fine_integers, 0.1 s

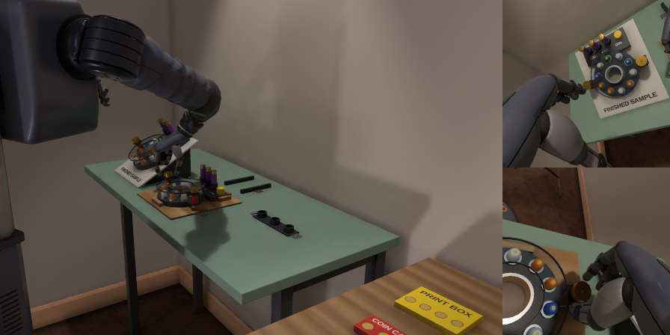R 531 60 70, 0 0 -100, -61 80 1, 21, tips 15 22 124, 15 72 125, 7 44 74, -10 40 66, -21 39 59. L 461 315 273, 1 0 -100, -99 17 -1, 96, tips 15 12 123, 21 -106 124, 4 -106 125, -13 -107 122, -28 -104 102. Base. Camera -576 -920 526, 82 49 -29, 52 -86 1
53088,5950,6968,10033,-29756,-85,2110,1507,2165,12422,1505,7184,12532,650,4366,7366,-983,4015,6583,-2110,3947,5947,46125,31517,27329,-20222,23991,-61,9600,1511,1200,12309,2107,-10567,12423,401,-10622,12529,-1251,-10689,12155,-2812,-10439,10221,0,0,0

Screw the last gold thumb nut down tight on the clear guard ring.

53065,5906,7044,10916,-29450,-29,2126,1493,2219,12425,1498,7100,12523,644,4357,7355,-988,4005,6575,-2081,3951,5959,46094,31523,27339,-20222,23993,-73,9600,1511,1200,12309,2107,-10567,12423,401,-10621,12529,-1251,-10689,12155,-2812,-10439,10221,-4,-1,-4
